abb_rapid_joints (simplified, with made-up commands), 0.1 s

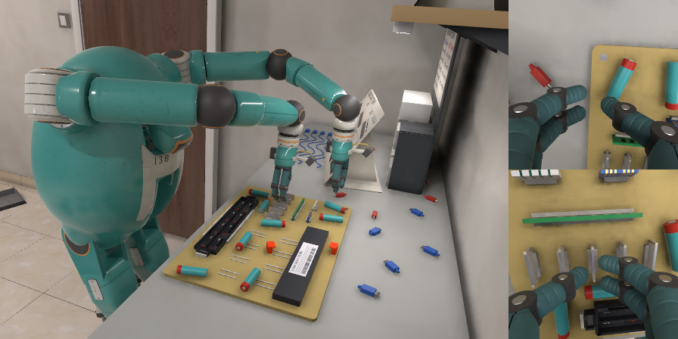R joints 103 3 -88 60 -83 82 -14, 421 145 54, 0 -8 -100, 1 -100 8, 10, tips 0 -13 144, 12 13 146, -12 14 145. L joints 94 51 -92 73 -82 77 -50, 560 239 76, 2 8 -100, 0 -100 -8, 14, tips 0 16 145, 12 -15 146, -12 -15 146. Torso joints 487. Base. Camera 680 -846 550, -31 87 -38, 93 35 6
T_ROB_R: MoveAbsJ [102.7,3.1,-87.6,60.4,-82.7,81.5,-13.5], v10, fine, tool0;
T_ROB_R: g_MoveTo 9.7;
T_ROB_R: Set_thumb [0.0,-13.4,144.0];
T_ROB_R: Set_index [11.5,13.1,145.7];
T_ROB_R: Set_middle [-11.5,13.5,145.3];
T_ROB_L: MoveAbsJ [94.3,51.3,-92.2,73.2,-82.0,77.3,-50.2], v10, fine, tool0;
T_ROB_L: g_MoveTo 13.7;
T_ROB_L: Set_thumb [0.0,16.1,145.4];
T_ROB_L: Set_index [11.5,-14.7,146.4];
T_ROB_L: Set_middle [-11.5,-14.7,146.4];
Set_torso [486.5];
Set_base [0.0,0.0,0.0];

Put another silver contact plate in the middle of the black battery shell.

T_ROB_R: MoveAbsJ [101.5,3.3,-88.2,60.9,-83.4,80.2,-12.9], v80, fine, tool0;
T_ROB_R: g_MoveTo 14.4;
T_ROB_R: Set_thumb [0.0,-16.2,145.2];
T_ROB_R: Set_index [11.5,15.1,146.4];
T_ROB_R: Set_middle [-11.5,15.1,146.5];
T_ROB_L: g_MoveTo 13.4;
T_ROB_L: Set_thumb [0.0,17.0,145.5];
T_ROB_L: Set_index [11.5,-14.6,146.7];
T_ROB_L: Set_middle [-11.5,-14.6,146.7];
Set_base [0.1,0.0,0.0];
